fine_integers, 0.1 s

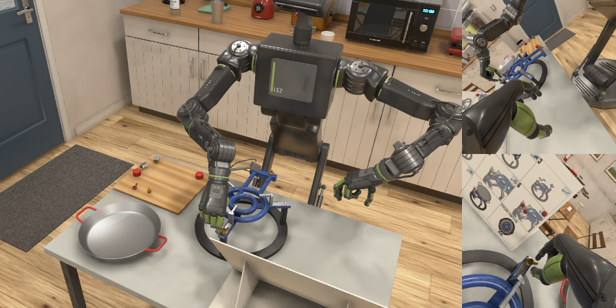R 634 -48 123, 0 1 -100, 98 20 0, 7, tips 15 31 125, 16 62 125, 7 44 65, -10 41 58, -22 41 53. L 396 299 165, -5 -1 -100, -1 100 -1, 66, tips 15 -6 124, 23 -87 125, 6 -87 125, -10 -40 66, -22 -39 60. Base. Camera 1446 280 967, -78 -29 -56, -37 93 3
63419,-4798,12263,-19784,-24345,-56,693,1543,3109,12452,1592,6223,12523,660,4380,6521,-1006,4117,5823,-2159,4061,5272,39592,29933,16512,129,-30962,120,6629,1524,-615,12435,2345,-8738,12540,636,-8750,12504,-1003,-3998,6586,-2158,-3932,5957,0,0,0

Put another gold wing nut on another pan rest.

63402,-4786,12296,-19783,-24347,-58,875,1545,3020,12442,1531,6362,12582,660,4380,6922,-1006,4017,6123,-2159,3961,5572,39570,29917,16527,126,-30966,116,6638,1540,-619,12435,2383,-8783,12555,630,-8802,12515,-1008,-3993,6546,-2083,-3946,5921,1,-7,1
